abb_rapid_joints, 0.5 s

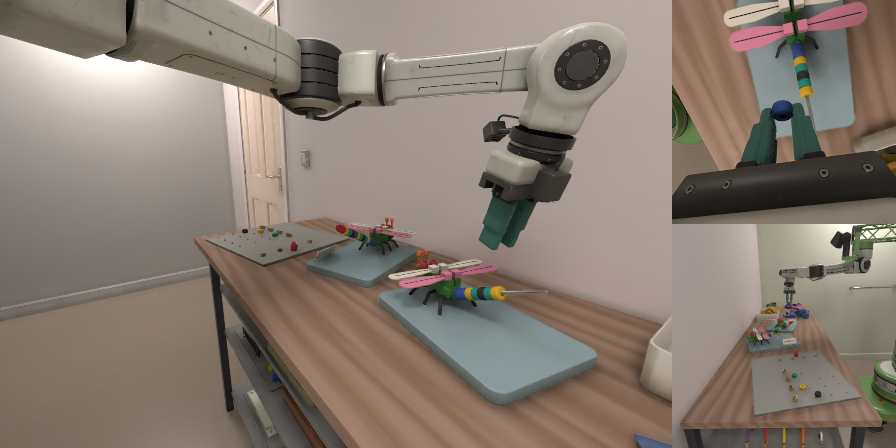R joints -43 85 90 81 -71 -101 49, 864 67 201, -2 30 -95, 100 7 0, 21. Torso joints 519. Base. Camera 513 -274 325, 28 93 -23, 96 -29 -1
MoveAbsJ [-42.8,84.6,89.6,80.9,-71.5,-101.3,49.3], vmax, fine, tool0;
g_MoveTo 21.5;
Set_torso [518.9];
Set_base [0.0,0.0,0.0];

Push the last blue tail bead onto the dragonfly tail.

MoveAbsJ [-20.6,84.2,96.5,61.1,-63.8,-106.3,46.1], vmax, fine, tool0;
g_MoveTo 14.1;
Set_torso [517.0];
Set_base [0.0,0.1,0.0];
